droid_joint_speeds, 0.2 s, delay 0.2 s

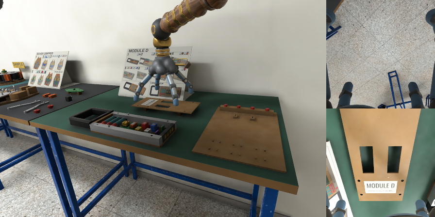R joints 33 72 -105 86 72 -75 -75, 704 -124 58, 0 0 -100, -68 73 0, 195, tips 0 -127 167, 132 0 165, 0 133 164, -133 0 164. L joints 30 76 89 92 -76 -91 -33, 249 868 216, 0 0 -100, 0 -100 0, 195, tips 0 110 179, 110 0 179, 0 -110 179, -110 0 179. Torso joints 458. Base. Camera -25 -467 306, 84 41 -35, 42 -91 -6

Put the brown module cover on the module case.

[-0.02, -0.06, -0.03, -0.06, -0.04, 0.04, -0.02, 0.00, 0.000, 0.020, 0.014, -0.021, 0.000, 0.017, 0.000, -0.019, 0.015, 0.021, 0.000, 0.015, 0.00, 0.00, 0.00, 0.00, 0.00, 0.00, 0.00, 0.00, 0.000, 0.000, 0.000, 0.000, 0.000, 0.000, 0.000, 0.000, 0.000, 0.000, 0.000, 0.000, 0.000, 0.000, 0.000, 0.00]
